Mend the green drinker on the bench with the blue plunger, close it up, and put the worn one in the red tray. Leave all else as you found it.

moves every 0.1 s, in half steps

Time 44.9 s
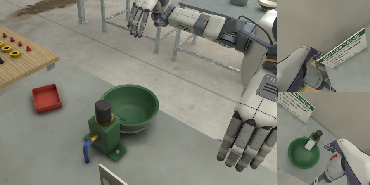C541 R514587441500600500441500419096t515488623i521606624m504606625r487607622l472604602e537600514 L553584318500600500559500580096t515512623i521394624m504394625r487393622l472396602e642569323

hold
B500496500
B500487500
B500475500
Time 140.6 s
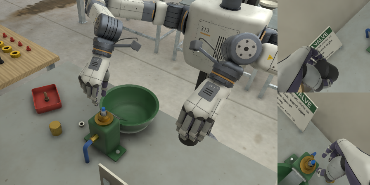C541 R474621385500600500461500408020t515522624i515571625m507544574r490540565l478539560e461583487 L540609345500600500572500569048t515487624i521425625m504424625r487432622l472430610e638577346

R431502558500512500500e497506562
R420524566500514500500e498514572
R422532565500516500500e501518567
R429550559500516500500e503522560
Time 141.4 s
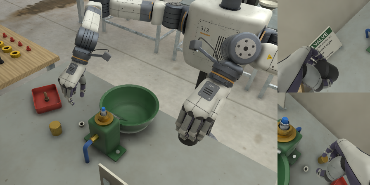C541 R450645405500600500448500414022t515521624i515572625m507544575r490540566l479539560e461591509 L540609345500600500572500569048t515487624i521425625m504424625r487431622l472430610e639577346

R497604503 Lr501503499
R502598499500500500500
R502590499
R500568500 Lr500501500
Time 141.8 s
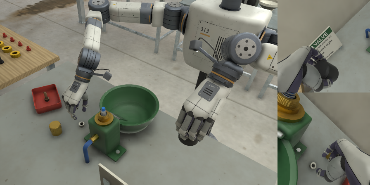C541 R450663405500600500448500415022t515521624i515572625m507544575r490540566l479539560e461598507 L540609345500600500572500569048t515487624i521425625m504424625r488432621l472430610e638577346

R500546500
R500520500
R502506499
hold
hold
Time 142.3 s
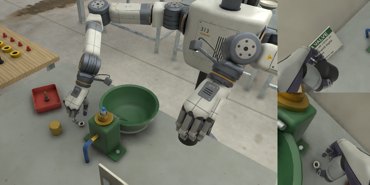C541 R450669405500600500448500415022t515521624i515572625m507544575r490540566l479539560e461600506 L540609345500600500572500569048t515487624i521425625m504424625r488432622l472430610e638577346

R500520500
R500538500
R500544500t500505499i500495499m500500499r500500499l500500499
R498534501t500505500i499495500r499500500l501500500e500506494
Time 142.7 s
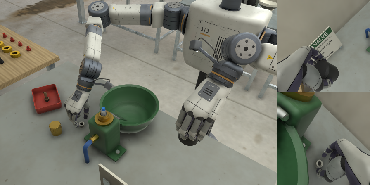C541 R450674405500600500448500415022t515521624i515572625m507544575r490540566l479539560e461602505 L540609345500600500572500569048t515487624i521425625m504424625r488432622l472430610e638577346

R500522500t500511500i500489500r500500501e499500492
R500510500t500500501i500499500r500500501
R500504500t501506499i501494498m500500499r500500499l500500499
Rt501500500i500497500m500500501r500500499l500499500
